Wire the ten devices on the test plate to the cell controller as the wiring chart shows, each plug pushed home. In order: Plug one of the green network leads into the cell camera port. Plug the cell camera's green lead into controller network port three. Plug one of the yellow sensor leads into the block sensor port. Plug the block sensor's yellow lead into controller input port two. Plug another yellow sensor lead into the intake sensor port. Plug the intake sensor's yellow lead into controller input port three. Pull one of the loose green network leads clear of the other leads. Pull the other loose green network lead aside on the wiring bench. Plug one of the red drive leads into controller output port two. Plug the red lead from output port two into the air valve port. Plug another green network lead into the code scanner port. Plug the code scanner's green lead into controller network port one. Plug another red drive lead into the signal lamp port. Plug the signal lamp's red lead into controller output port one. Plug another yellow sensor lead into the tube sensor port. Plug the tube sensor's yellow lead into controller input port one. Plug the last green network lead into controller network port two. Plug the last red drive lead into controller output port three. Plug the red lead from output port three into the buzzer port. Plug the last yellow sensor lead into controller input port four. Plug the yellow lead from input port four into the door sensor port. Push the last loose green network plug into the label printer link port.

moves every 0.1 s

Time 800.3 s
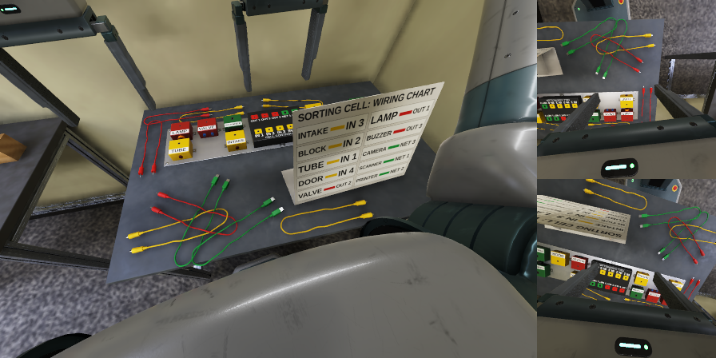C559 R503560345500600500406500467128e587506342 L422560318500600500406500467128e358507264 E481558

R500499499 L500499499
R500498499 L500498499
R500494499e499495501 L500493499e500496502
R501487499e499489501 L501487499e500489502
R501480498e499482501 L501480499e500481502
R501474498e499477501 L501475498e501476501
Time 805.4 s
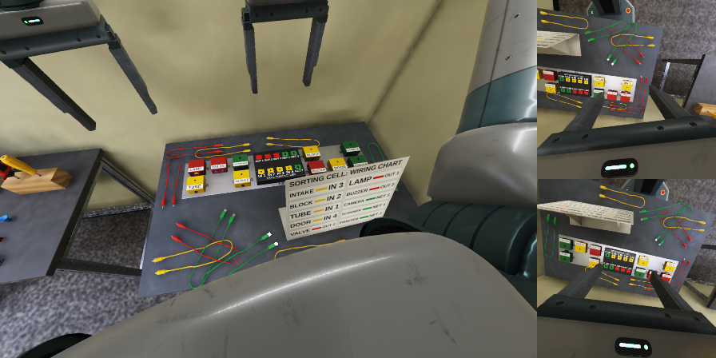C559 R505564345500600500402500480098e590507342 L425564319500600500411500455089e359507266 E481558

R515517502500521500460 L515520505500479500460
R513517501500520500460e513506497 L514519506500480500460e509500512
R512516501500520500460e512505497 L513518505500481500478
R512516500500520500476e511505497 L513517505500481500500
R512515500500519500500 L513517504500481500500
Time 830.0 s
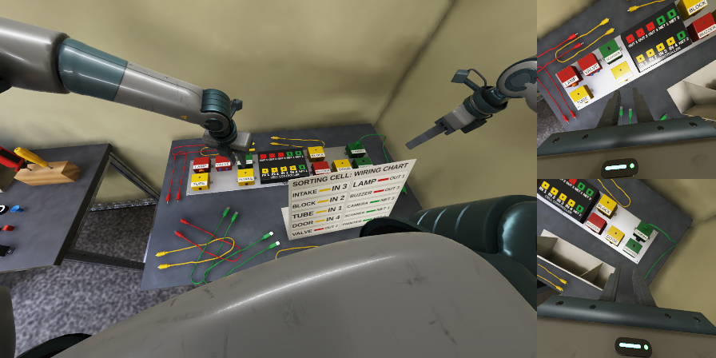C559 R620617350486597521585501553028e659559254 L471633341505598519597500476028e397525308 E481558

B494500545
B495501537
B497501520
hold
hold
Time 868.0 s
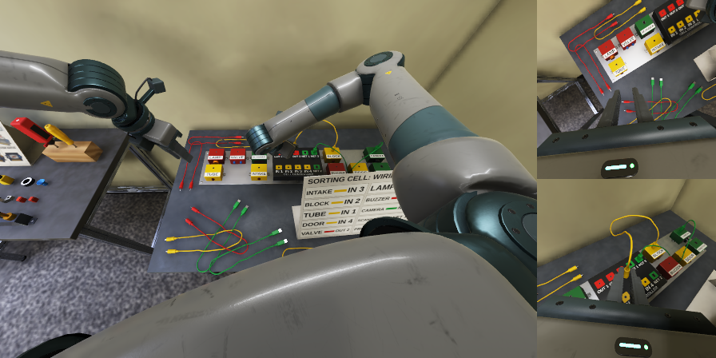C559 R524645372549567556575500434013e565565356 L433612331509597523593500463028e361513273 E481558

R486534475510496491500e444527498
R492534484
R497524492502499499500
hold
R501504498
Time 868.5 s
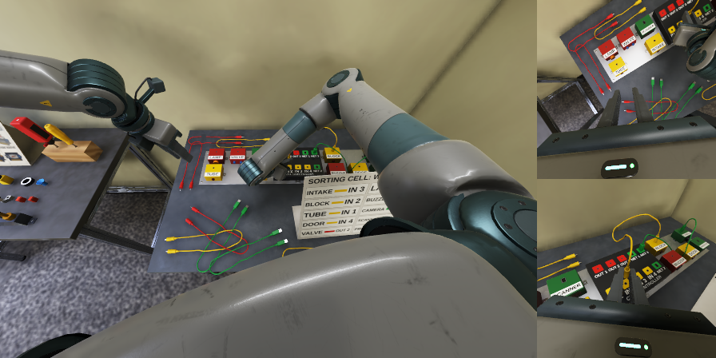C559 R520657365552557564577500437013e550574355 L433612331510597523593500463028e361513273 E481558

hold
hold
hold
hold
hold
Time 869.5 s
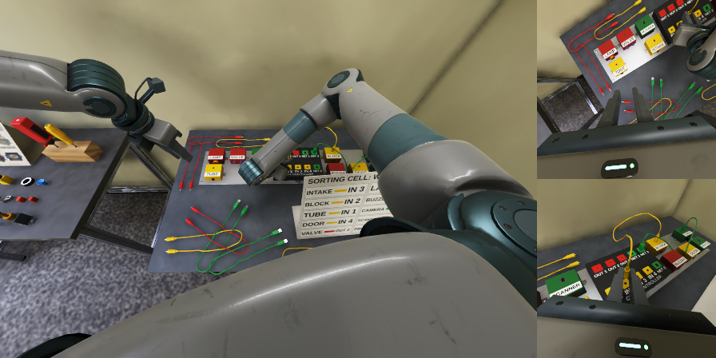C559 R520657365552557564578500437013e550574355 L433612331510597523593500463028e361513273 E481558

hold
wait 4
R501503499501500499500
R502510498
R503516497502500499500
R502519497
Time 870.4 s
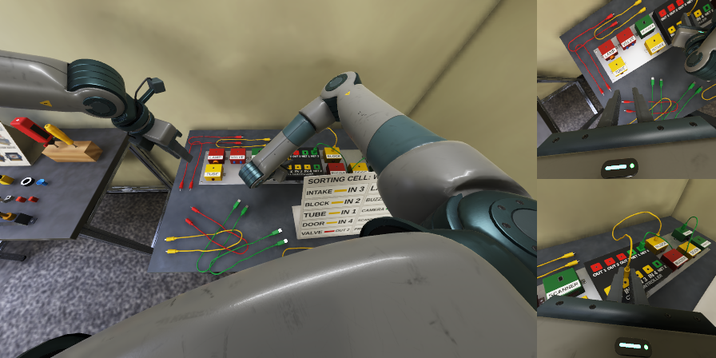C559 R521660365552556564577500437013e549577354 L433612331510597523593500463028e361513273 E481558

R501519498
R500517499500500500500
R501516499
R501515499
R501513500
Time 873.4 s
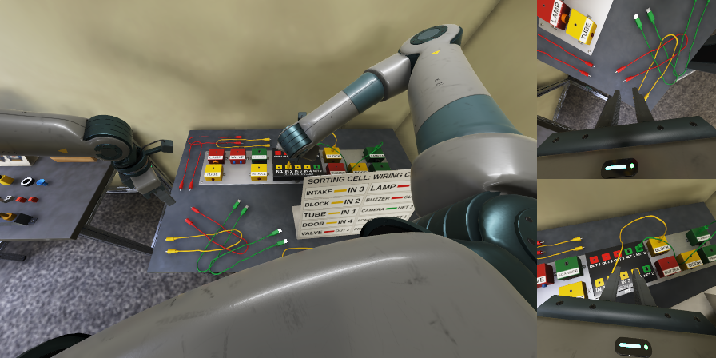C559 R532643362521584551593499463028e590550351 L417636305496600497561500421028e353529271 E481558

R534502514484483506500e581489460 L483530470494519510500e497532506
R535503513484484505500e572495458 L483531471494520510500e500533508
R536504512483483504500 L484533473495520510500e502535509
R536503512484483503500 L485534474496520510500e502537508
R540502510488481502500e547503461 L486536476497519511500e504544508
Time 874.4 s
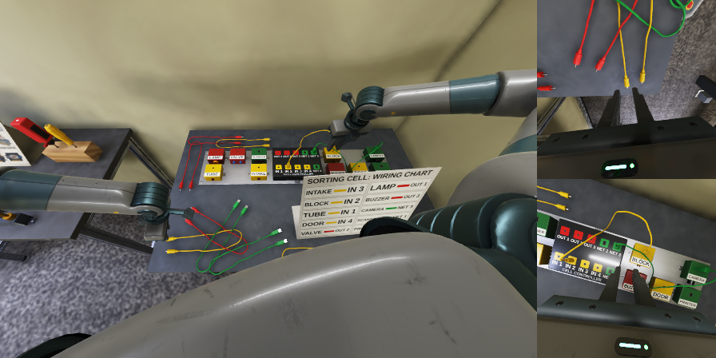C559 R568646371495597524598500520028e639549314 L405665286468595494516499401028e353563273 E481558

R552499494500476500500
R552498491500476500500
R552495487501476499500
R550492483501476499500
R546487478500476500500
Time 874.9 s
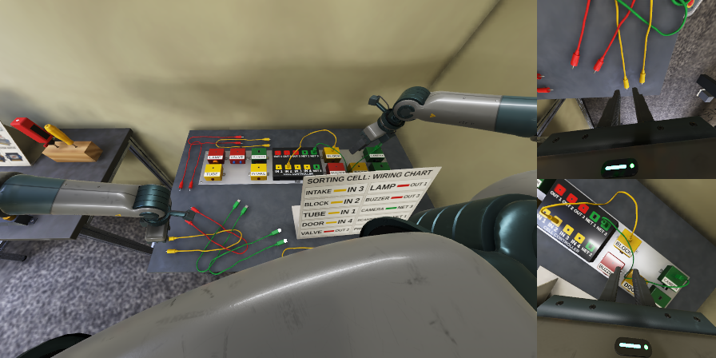C559 R590645367487597521585500552028e652553292 L405666286468594494515499401028e353564273 E481558

R542482474500476500500
R535474468500476500500
R528466463500478499500e511514451
R518458458500484499500e509514451
R508452455500491500500e506514454
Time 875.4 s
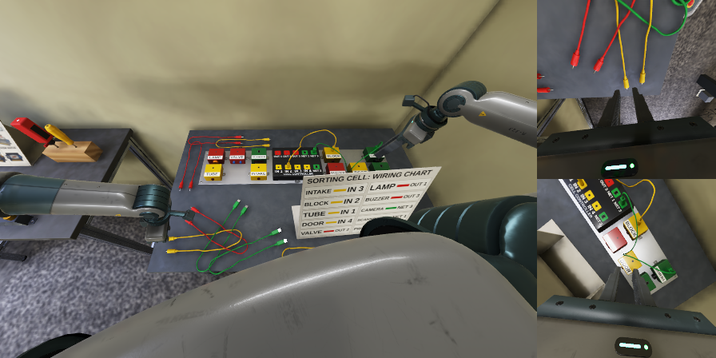C559 R605634354481597517564500577028e658559269 L405666286468594494515499401028e352564273 E481558

R499448453499496500500e504512460
R493448453e502510467
R490454459e501508476
R491464467
R494477480
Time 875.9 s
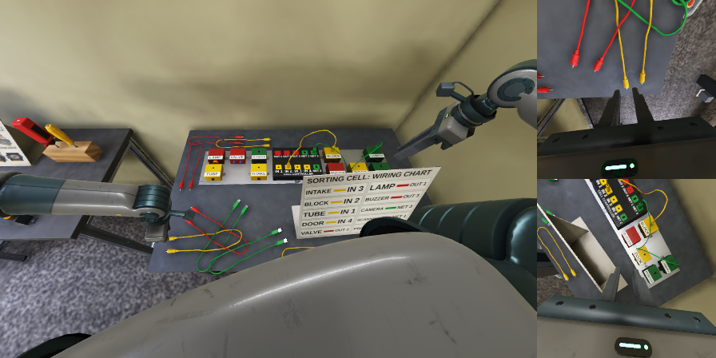C559 R603614337480597516561500579028e659563254 L405666286468594494516499401028e353564273 E481558

hold
hold
hold
hold
hold
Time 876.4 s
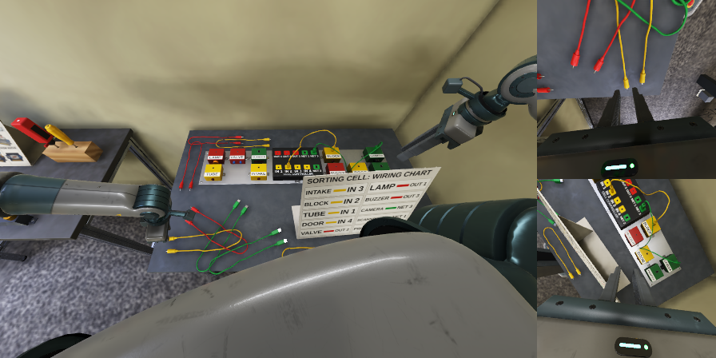C559 R603611335480597515561501579028e659563253 L405666286468594494515499401028e353564273 E481558

hold
R499498498
R498498498
hold
R498499498
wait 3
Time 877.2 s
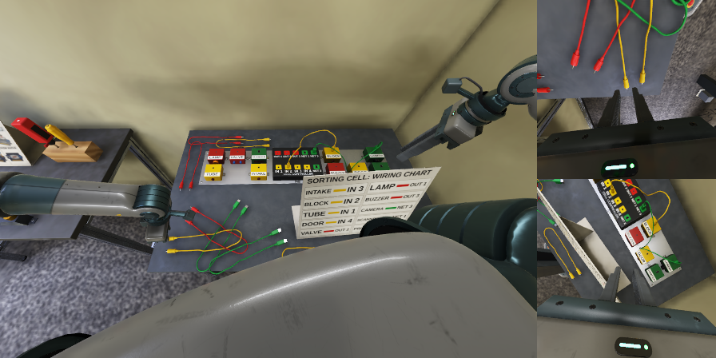C559 R602611334480597515561501579028e659563253 L405666286468594494515499401028e353564273 E481558

L498504498500500504500
L496508498500501508500
L496513498499501513500
L495514498498501516500
L496515498498501519500
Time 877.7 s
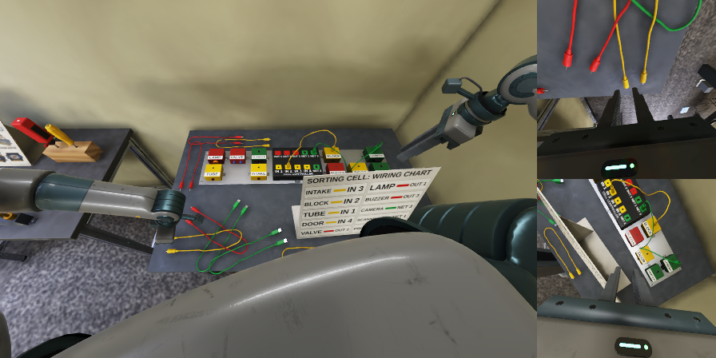C559 R602611334480597515561501579028e659563253 L403671286454588493515500401028e359569280 E481558

L496516498498501519500
L498515499498501518500
L498515499498501516500
L499516499499501511500
L499516498499501506500
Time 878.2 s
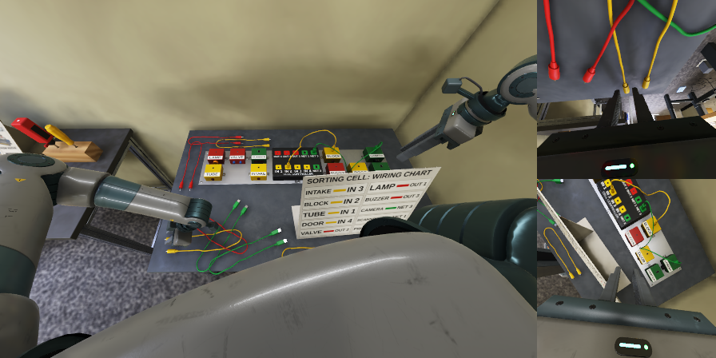C559 R602611334480597515561501579028e659563253 L402678286435575491513500401028e374581291 E481558

L499512498
hold
L500502499
hold
L500500500501500500472
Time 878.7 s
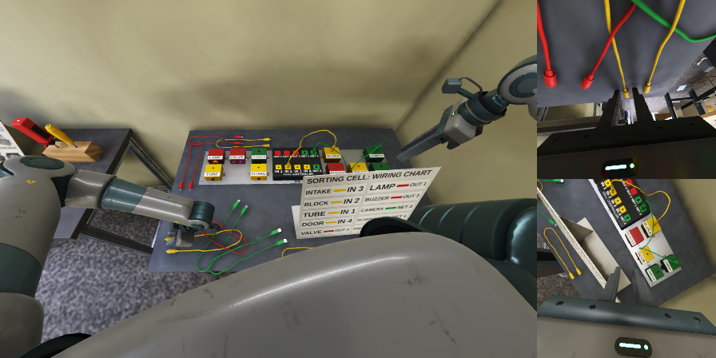C559 R602611334480597515561501579028e659563253 L402680286434574491513500401025e376584291 E481558

hold
hold
L499499499500500500500
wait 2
L501485500
L502470501500500498500
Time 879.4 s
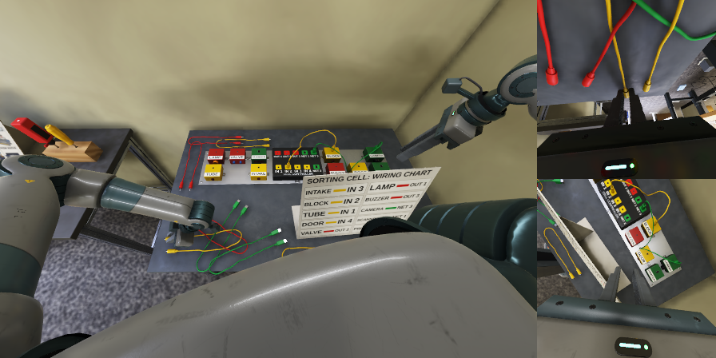C559 R602611334480597515561501579028e659563253 L403678286434574492513500401013e376583291 E481558

L504453503501500493500e483460500
L506443505502501488500e472449492
L510439509502501484500e467442486
L516441514502501480500
L524447522502501478500
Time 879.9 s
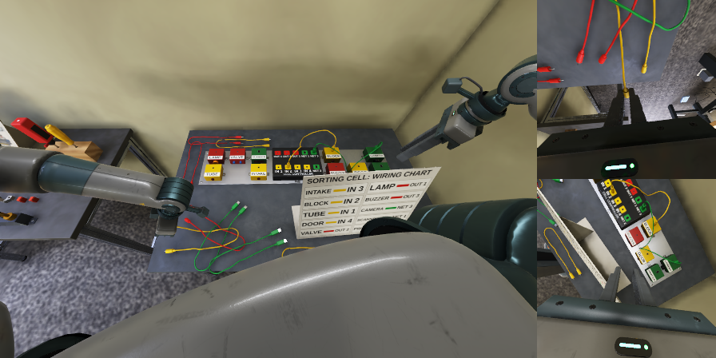C559 R602611334480597515561501579028e659563253 L407654290451587495511501401013e365563288 E481558

L531455528502502477500
L538465534502502477500
L542474539502502477500
L545483542503502477500
L546489543503501476500e500498499
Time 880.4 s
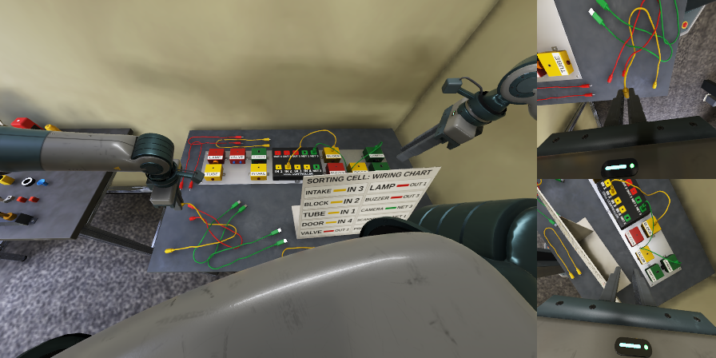C559 R602611334480597515561501579028e659563253 L424642306482598498509500400013e359551282 E481558

L547495543503501476500e500506500
L547498544503501476500e502512502
L548500543503502476500
L548500544502502476500
L548500544502502476500
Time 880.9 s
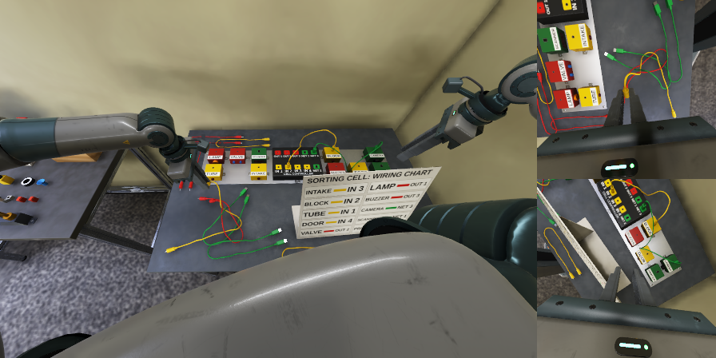C559 R602611334480597515561501579028e659563253 L445640325516599500506499400013e360556284 E481558

L547500544502501476500
L547501543502501476500
L547501543502501476500e516531510
L548502543502501476500
L547504544502501476500
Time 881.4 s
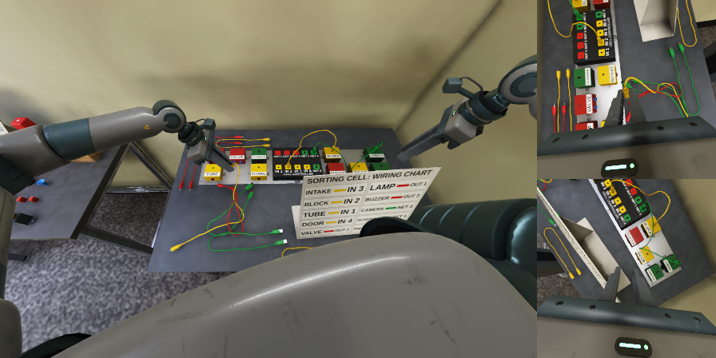C559 R602611334480597515561500579028e659563253 L465641344549587501504499400013e367568288 E481558

L547509543502501476500
L546514542502501477500
L543525538501500479500
L538535533501500483500
L526540522501500489500
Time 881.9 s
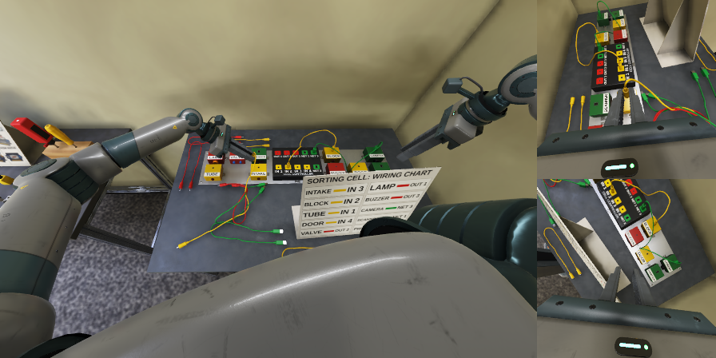C559 R602611334480597515561501579028e659563253 L483649361573569501501499400013e381588293 E481558

L515537512
L506525503
L502513499
hold
hold
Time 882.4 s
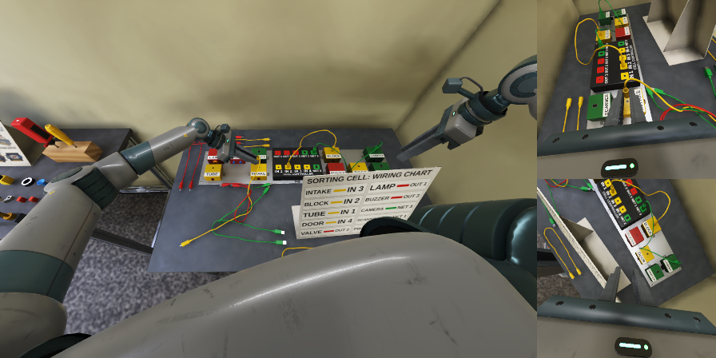C559 R602611334480597515561501579028e659563253 L486657363574567502502500400013e388596293 E481558

hold
hold
hold
hold
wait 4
L499503500
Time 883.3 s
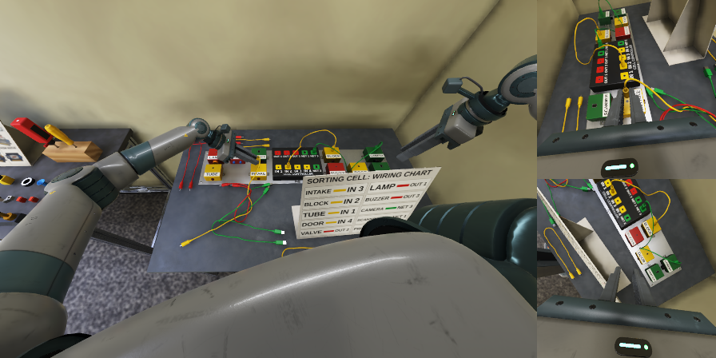C559 R602611334480597515561501579028e659563253 L486658363574567501502500400013e388596293 E481558

L499509502
L500515502500500499500
L500518501
L499518500
L499516499
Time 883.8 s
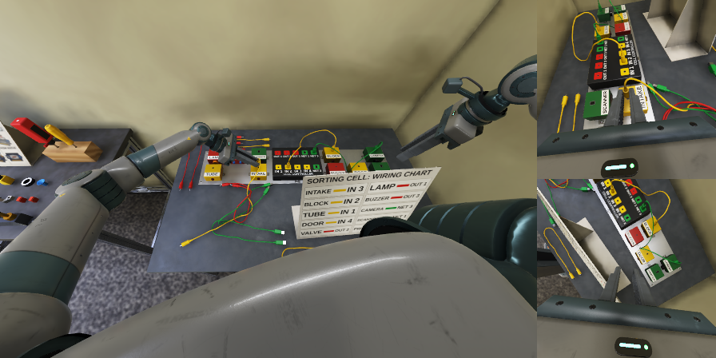C559 R602611334480597515561501579028e659563253 L486664364575566501501500400013e391600293 E481558

L500515499
L499514499
L499515499
L499514499
hold
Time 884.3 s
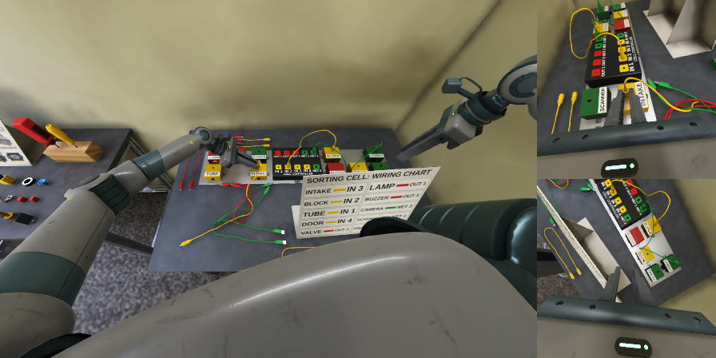C559 R602611335480597515561500579028e659563254 L486668365576565501501500400013e393603293 E481558

L499511499
L499512499
hold
R499499500
hold
hold
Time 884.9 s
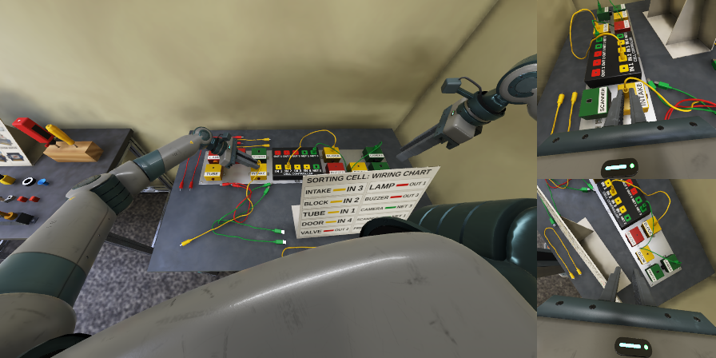C559 R602611335480597515561500579028e659563255 L486668365576565501501500400013e393603294 E481558

L499505499
L499499499500499503515
L499498499
hold
hold
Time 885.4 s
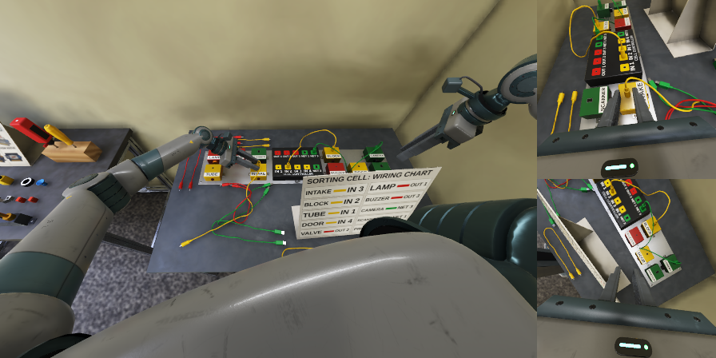C559 R602611334480597515561501579028e659563253 L486668364575566501502500400028e392602292 E481558

L498495498
L493485498
L486474498
L477460496500500501500
L470453492500499504500
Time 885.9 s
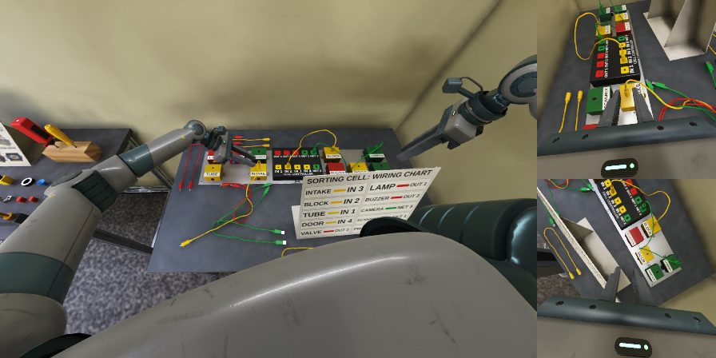C559 R602611334480597515561501579028e659563253 L481658363574567502502500400028e387598292 E481558

L465454483500497510500
L462460474499496515500
L462469465499495518500
L462477459498495520500
L463486454498494521500
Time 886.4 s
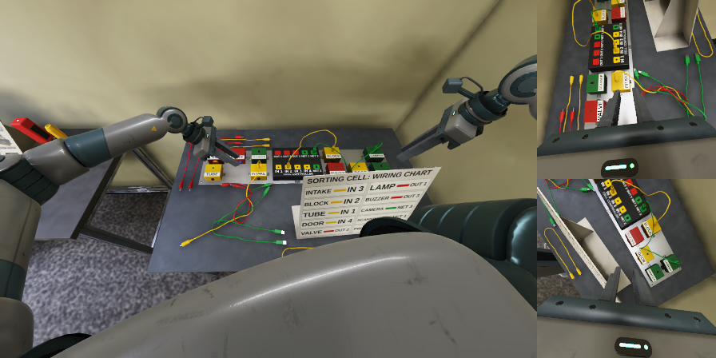C559 R602611334480597515561501579028e659563253 L465644352556583506509501400028e369579288 E481558

L464492452497494521500
L465497450497494521500
L466500449496494521500e488468495
L467503449496494522500
L467504449495494522500
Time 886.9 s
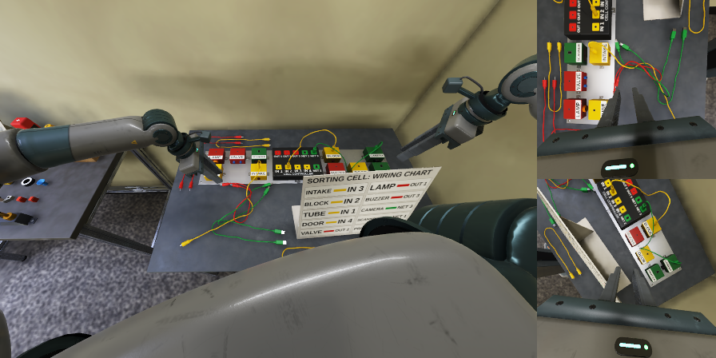C559 R602611334480597515561501579028e659563253 L451643331528596506519501402028e361564283 E481558

L468504448495494521500
L468504448494494521500
L467505448494494521500
L467506448494494522500
L468508449494494522500e511494512
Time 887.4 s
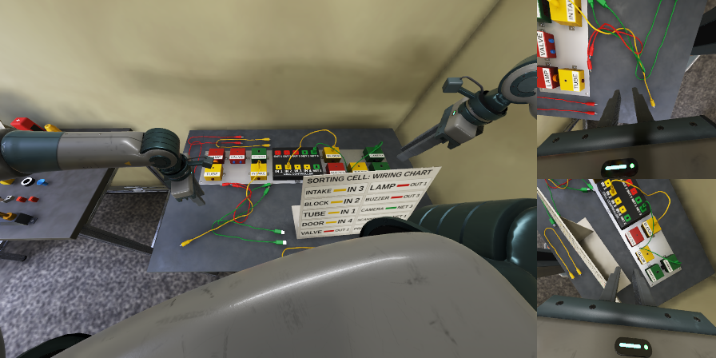C559 R602611334480597515561501579028e659563253 L437645309497600500528501404028e360558284 E481558

L468511449493494521500
L469515450492494521500
L469521452492494521500
L472530456492494520500
L476537461493495518500
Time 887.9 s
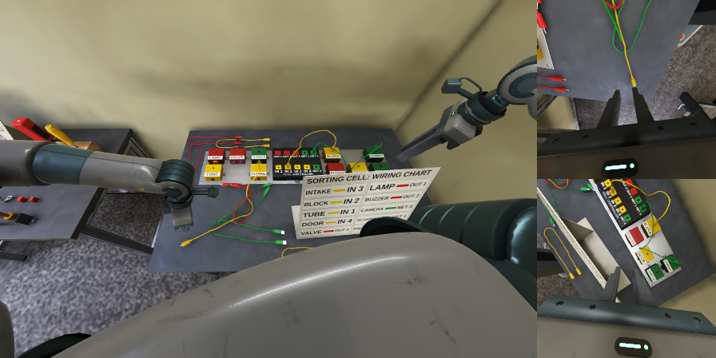C559 R602611334480597515561501579028e659563253 L425654289469594488536500407028e365562288 E481558

L482539470495496513500e515532508
L488536479e511527503
L493524489499499503500
L497512494
hold
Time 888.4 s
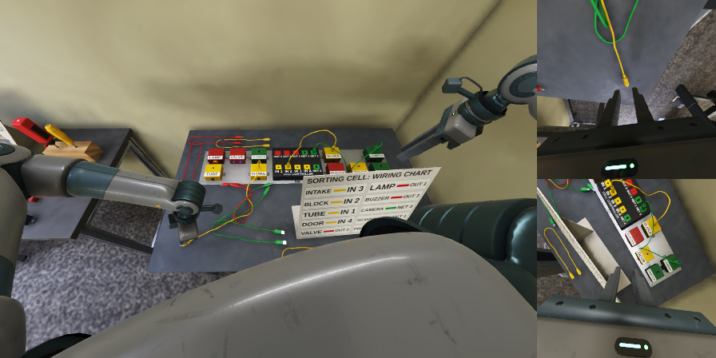C559 R602611334480597515561501579028e659563253 L421666283461591484539501408028e369572290 E481558

hold
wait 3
L497504498498499504500
L495508498496498508500
L494513497494497512500
L495514498493496515500
